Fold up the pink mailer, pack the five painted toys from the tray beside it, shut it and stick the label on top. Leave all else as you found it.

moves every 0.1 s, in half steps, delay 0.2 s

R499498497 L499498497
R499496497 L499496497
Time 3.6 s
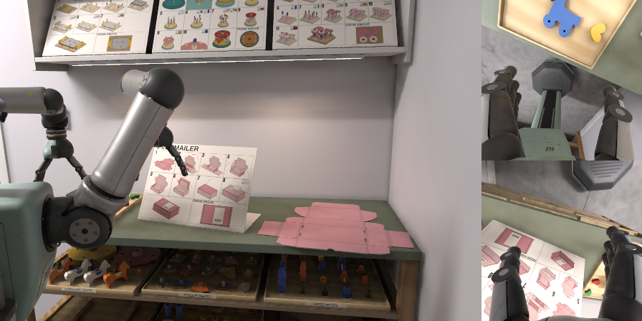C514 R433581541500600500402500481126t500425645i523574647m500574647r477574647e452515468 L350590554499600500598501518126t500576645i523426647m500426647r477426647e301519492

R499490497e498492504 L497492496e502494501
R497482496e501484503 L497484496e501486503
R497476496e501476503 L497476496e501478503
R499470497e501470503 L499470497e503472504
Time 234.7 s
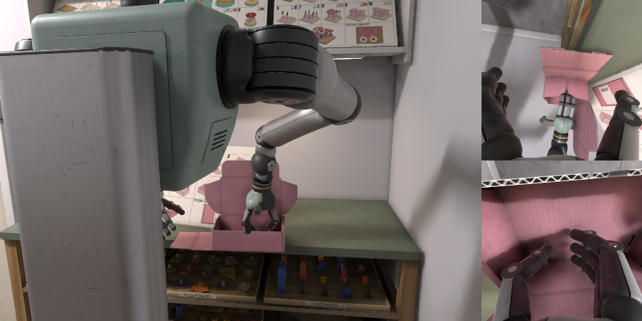C514 R509629536494599513401493509025t500478645i523521647m500521647r477521647e555524475 L445619533567574494509500600126t500590636i523411637m500411637r477411637e344524500

R526500498500506500500 L524498512501506502500 B495496516
R526498498500506500500 L526498511500506500500 B495497515
R523498498 L522498509500504500500 B496497514
R519498496500504500500 L517498507500504500500e524498520 B496497512
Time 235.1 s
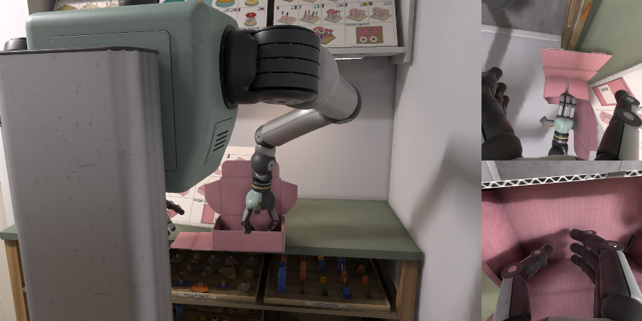C514 R509629536494599513401493509025t500478645i523521647m500521647r477521647e556524476 L445618533567574494510500600126t500590636i523411637m500411637r477411637e345525497

R517498496501504502500 L516498506500504500500 B496498510
R515498497501504502500 L515498504500504500500 B497498508
R511498498 L511500502 B498498507
R506498498500502500500 L508498502 B499499505
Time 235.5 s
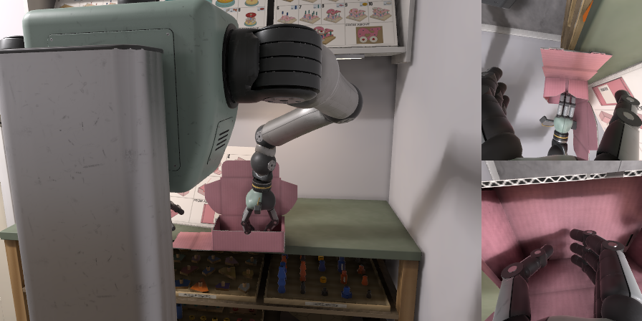C514 R509629536494599513401493509025t500478645i523521647m500521647r477521647e556524476 L445618533567574494509500600126t500590636i523411637m500411637r477411637e346525494

R506500498 L506498501
hold
L501498497500502500500
hold
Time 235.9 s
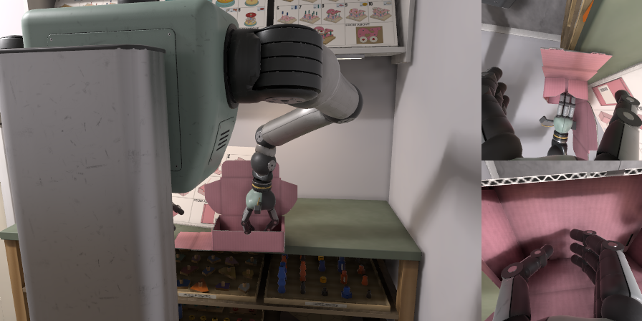C514 R509629537494599513401493509025t500478645i523521647m500521647r477521647e556524476 L445618533567574494509500600126t500590636i523411637m500411637r477411637e346525494

hold
hold
E510503
E533510
E559518
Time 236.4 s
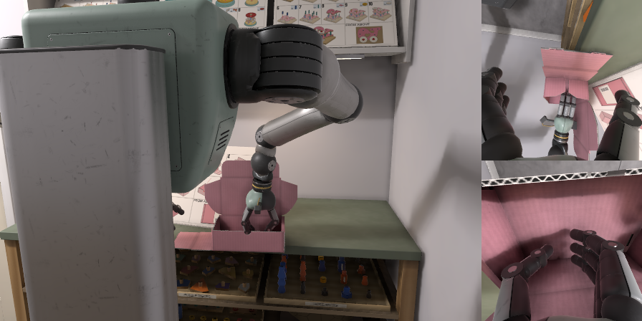C514 R509629537494599513401493509025t500478645i523521647m500521647r477521647e556524476 L445618533567574494510500600126t500590636i523411637m500411637r477411637e347525494

E571521
E559518
hold
hold
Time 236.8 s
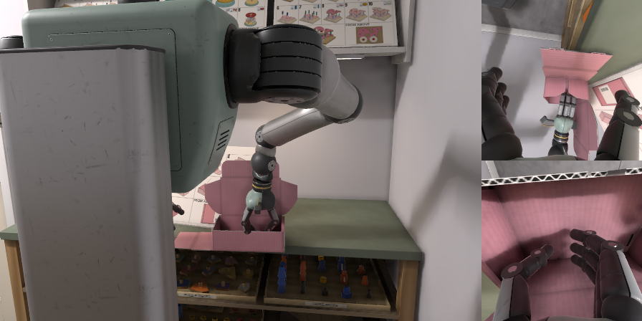C514 R509629537494599513401493509025t500478645i523521647m500521647r477521647e556524476 L445618533567574494510500600126t500590636i523411637m500411637r477411637e347525494

hold
hold
hold
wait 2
Li500501501r500501501
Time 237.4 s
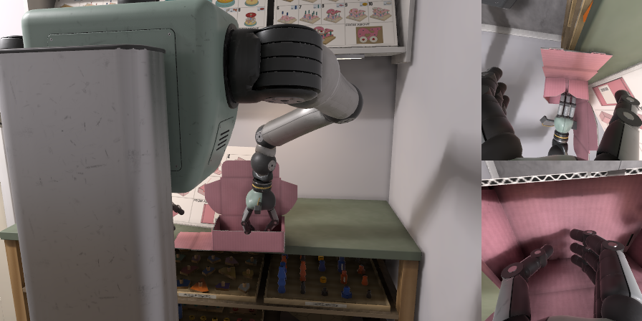C514 R509629537494599513401493509025t500478645i523521647m500521647r477521647e556524476 L445618533567574494510500600126t500590636i523411637m500411637r477411637e347525494

Lt500496503i500504503m500504503r500504503
Lt500491507i500509507m500509507r500510507
Lt500487508i500513508m500513508r500513508
Lt500488507i500512507m500512507r500511507
Lr500507504
hold
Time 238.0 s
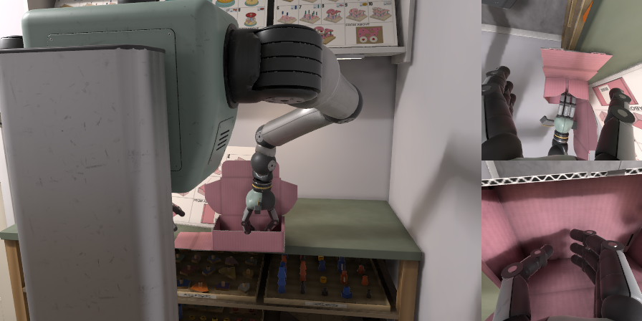C514 R509629537494599513401493509025t500478645i523521647m500521647r477521647e556524476 L445618533567574494510500600126t500580643i523423645m500423645r477423645e347525494

hold
hold
R511508495 L506494490487484506500t500496500i500504500m500504500r500504500
R517518493 L512490484476468511500t500493500i500507500m500507500r500508500
R515520494 L516490481473462514500t500490500i500509500m500509500r500510500
